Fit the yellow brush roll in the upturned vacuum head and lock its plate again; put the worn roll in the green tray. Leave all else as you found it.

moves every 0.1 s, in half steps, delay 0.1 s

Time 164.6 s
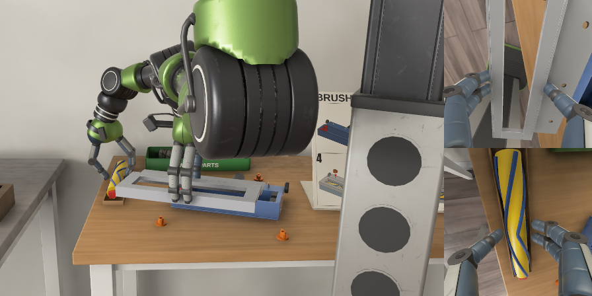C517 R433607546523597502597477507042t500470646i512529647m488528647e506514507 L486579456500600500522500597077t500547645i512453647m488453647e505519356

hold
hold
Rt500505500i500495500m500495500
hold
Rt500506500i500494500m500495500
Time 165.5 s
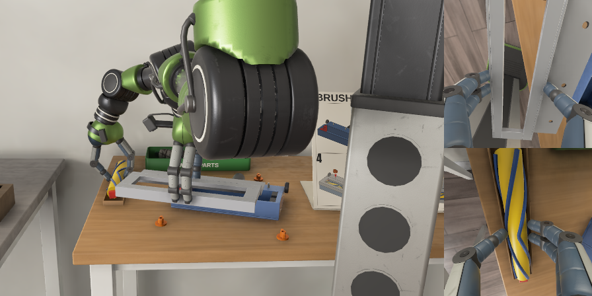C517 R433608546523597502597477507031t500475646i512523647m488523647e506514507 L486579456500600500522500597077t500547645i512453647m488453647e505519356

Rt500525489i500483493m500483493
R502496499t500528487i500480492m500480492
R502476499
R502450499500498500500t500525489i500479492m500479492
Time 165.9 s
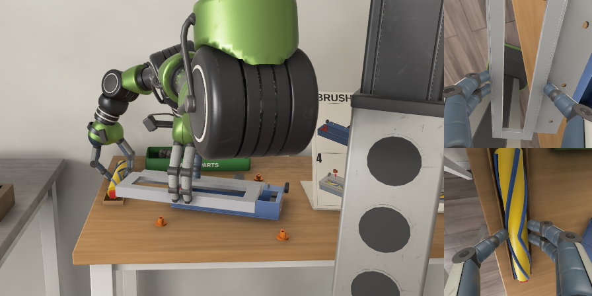C517 R433608546523597502597477507028t500478644i512522647m488522646e506514507 L486579456500600500522500597077t500547645i512453647m488453647e505519356

R507418495500488500500
R514398493498474501500
R533414484496448501500
R549442476496422501500
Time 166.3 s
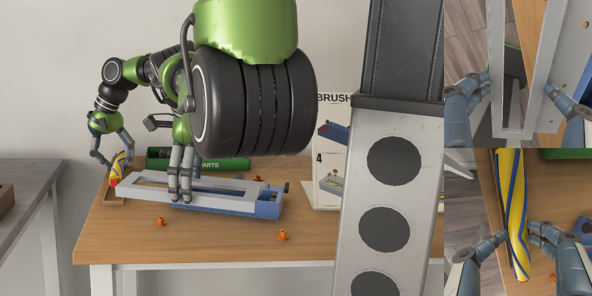C517 R434598546523597503597477512028t500478644i512522647m488522646e511516505 L486579456500600500522500597077t500547645i512453647m488453647e505519356

R560474472495402504500
R563490469495392504500
R565496468495390504500
R565498468495390504500
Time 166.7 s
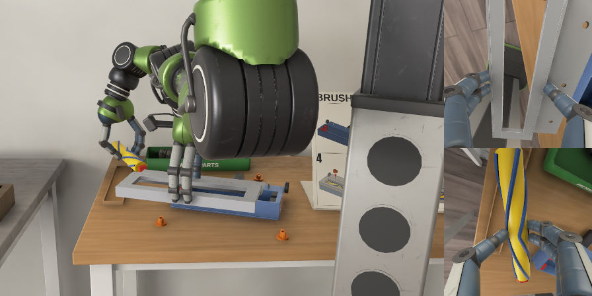C517 R442591542518598511582479553028t500478644i512522647m488522646e519520501 L486579456500600500522500597077t500547645i512453647m488453647e505519356

R566498470495390504500
R566498470492388503500
R566498470492388503500
R566498470494388502500
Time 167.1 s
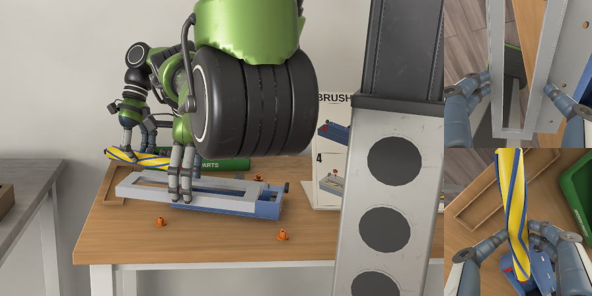C517 R451591538508598516540482590028t500478644i512522647m488522646e525522498 L486579456500600500522500597077t500547645i512453647m488453647e505519356

R568498470501392504500
R570498469509394507500
R571500466515394514500
R569500467520394514500
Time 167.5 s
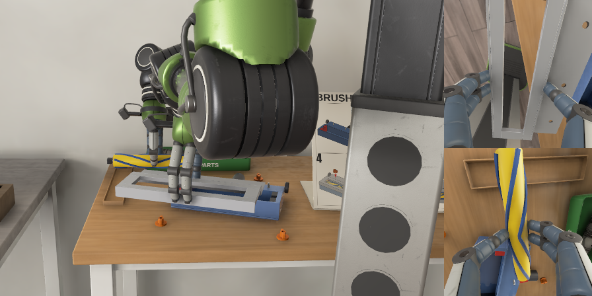C517 R461591534496598517484482597028t500478644i512522647m488522646e532523493 L486579456500600500522500597077t500547645i512453647m488453647e505519356

R568498470521392512500
R564498471522392507500t500524490
R563498473519390500500
R561498474516390492500
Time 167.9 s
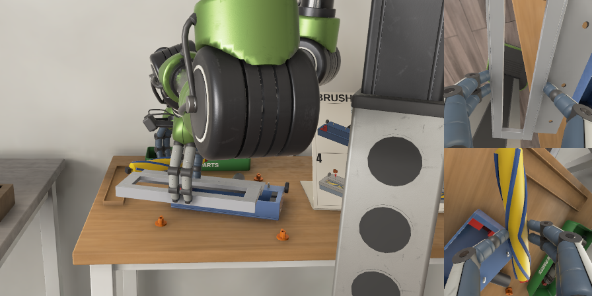C517 R471591529478595520437470572028t500478644i512522647m488522646e545524485 L486579456500600500522500597077t500547645i512453647m488453647e505519356

R559498475512390485500
R558498473510392480500
R558498473507394472500
R558498473505394466500
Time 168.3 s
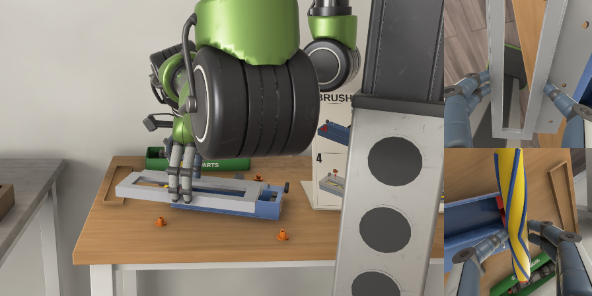C517 R479591525473595512407471523028t500478644i512522647m488522646e553524481 L486579456500600500522500597077t500547645i512453647m488453647e505519356

R560498472501396461500
R562498472498396458500
R564498471501396466500
R566498470502394476500
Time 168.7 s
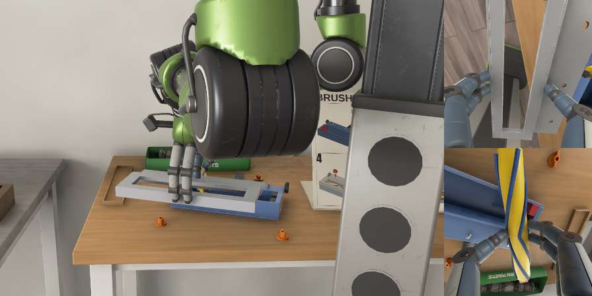C517 R488591521487599502406488469028t500478644i512522647m488522646e557523480 L486579456500600500522500597077t500547645i512453647m488453647e505519356

R566498470504392486500
R566498470504392492500
R561498474504398494500
R555500476505408496500
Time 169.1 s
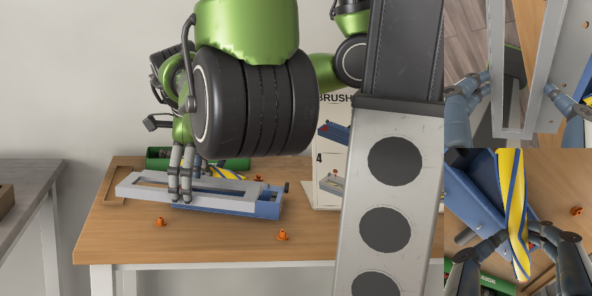C517 R498591516498600499436498423028t500478644i512522647m488522646e569521478 L486579456500600500522500597077t500547645i512453647m488453647e505519356

R541510483503430497500
R528522488502454499500
R514522493500476500500
hold
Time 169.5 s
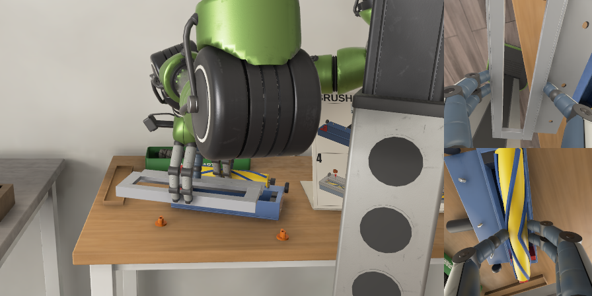C517 R505592513501600500473500404028t500478644i512522647m488522646e581516477 L486579456500600500522500597077t500547645i512453647m488453647e505519356

hold
hold
hold
hold
hold
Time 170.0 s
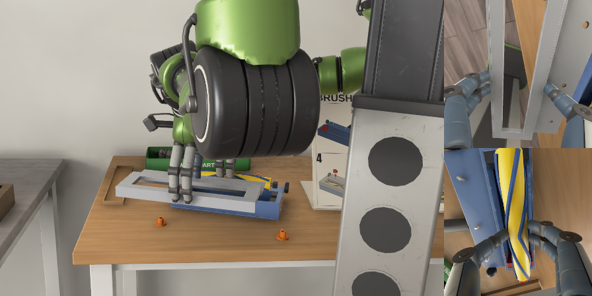C517 R506594512500600500477500403028t500478644i512522647m488522646e583516477 L486579456500600500522500597077t500547645i512453647m488453647e505519356

R498500501t500524491i500478491m500478492
hold
hold
hold
hold
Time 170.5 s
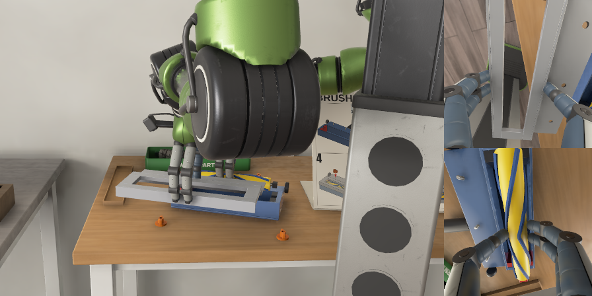C517 R506595513500600500477500403028t500477645i512522646m488522646e582516477 L486579456500600500522500597077t500547645i512453647m488453647e505519356

R499510504493500505500
R501522510486500507500
R501528510486500507500
R501528508489500504500
R501526504
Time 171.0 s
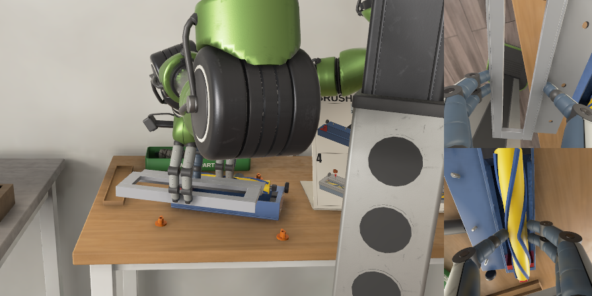C517 R506597514498600495477494403028t500477645i512522646m488522646e581516473 L486579456500600500522500597077t500547645i512453647m488453647e505519356

R501524502
R500524500
R500522500
hold
